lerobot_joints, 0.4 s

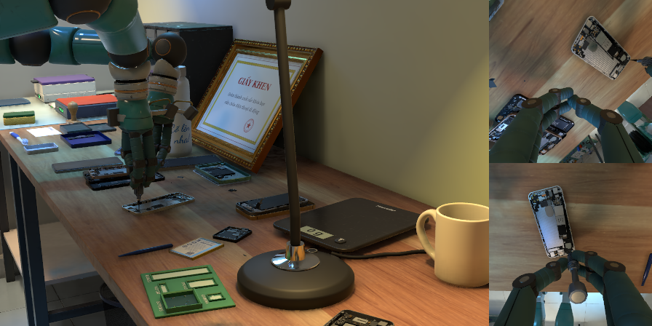R joints 123 56 -100 100 101 -69 152, 515 -116 69, 0 0 -100, 8 -100 0, 4, tips 0 -11 145, 12 10 146, -12 11 146. L joints 108 27 -70 47 -81 95 -95, 581 20 57, -28 -12 -95, -70 -65 29, 0, tips 0 4 144, 12 -4 146, -12 -5 146. Torso joints 382. Base. Camera 172 -1256 391, 43 87 -25, 90 -45 -2
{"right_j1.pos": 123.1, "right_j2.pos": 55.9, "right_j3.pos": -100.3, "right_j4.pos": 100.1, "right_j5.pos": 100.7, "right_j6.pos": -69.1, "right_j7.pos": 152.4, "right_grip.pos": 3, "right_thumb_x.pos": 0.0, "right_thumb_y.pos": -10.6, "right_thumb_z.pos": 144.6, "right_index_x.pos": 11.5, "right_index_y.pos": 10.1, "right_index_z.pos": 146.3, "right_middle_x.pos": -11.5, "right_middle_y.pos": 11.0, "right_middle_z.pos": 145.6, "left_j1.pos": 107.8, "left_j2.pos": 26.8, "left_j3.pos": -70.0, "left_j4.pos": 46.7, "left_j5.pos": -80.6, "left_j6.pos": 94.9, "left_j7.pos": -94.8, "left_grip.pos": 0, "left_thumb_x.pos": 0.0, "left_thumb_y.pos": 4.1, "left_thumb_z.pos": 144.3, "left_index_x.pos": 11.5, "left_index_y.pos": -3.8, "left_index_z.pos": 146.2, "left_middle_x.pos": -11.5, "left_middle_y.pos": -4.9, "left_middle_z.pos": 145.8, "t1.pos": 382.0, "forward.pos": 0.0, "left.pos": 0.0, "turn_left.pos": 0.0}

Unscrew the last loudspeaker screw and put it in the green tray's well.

{"right_j1.pos": 122.5, "right_j2.pos": 55.7, "right_j3.pos": -100.4, "right_j4.pos": 100.0, "right_j5.pos": 100.2, "right_j6.pos": -68.6, "right_j7.pos": 152.6, "right_grip.pos": 0, "right_thumb_x.pos": 0.0, "right_thumb_y.pos": 10.1, "right_thumb_z.pos": 133.7, "right_index_x.pos": 11.5, "right_index_y.pos": -5.6, "right_index_z.pos": 139.3, "right_middle_x.pos": -11.5, "right_middle_y.pos": -5.9, "right_middle_z.pos": 137.6, "left_j1.pos": 107.8, "left_j2.pos": 26.8, "left_j3.pos": -70.0, "left_j4.pos": 46.7, "left_j5.pos": -80.6, "left_j6.pos": 94.9, "left_j7.pos": -94.8, "left_grip.pos": 0, "left_thumb_x.pos": 0.0, "left_thumb_y.pos": 2.5, "left_thumb_z.pos": 144.4, "left_index_x.pos": 11.5, "left_index_y.pos": -1.6, "left_index_z.pos": 146.0, "left_middle_x.pos": -11.5, "left_middle_y.pos": -4.1, "left_middle_z.pos": 145.5, "t1.pos": 382.0, "forward.pos": 0.2, "left.pos": 0.0, "turn_left.pos": 0.0}
